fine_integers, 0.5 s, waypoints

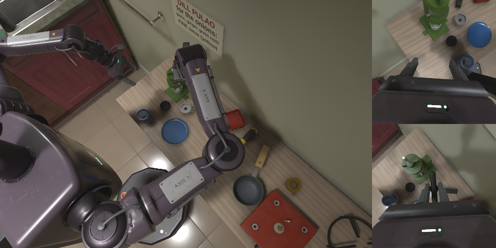R 600 6 213, 30 30 -91, 70 -71 0, 21. L 483 255 172, 30 -34 -89, -75 -66 0, 81. Base. Camera 237 -373 952, 24 32 -92, 62 -78 -11
59980,616,21313,-26985,-11085,-5989,2081,48311,25538,17207,26221,-11819,6363,8077,0,0,0

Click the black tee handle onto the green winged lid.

60974,11115,23564,-25690,-13216,-5778,954,48311,25550,17227,26227,-11829,6362,8077,0,4,-2
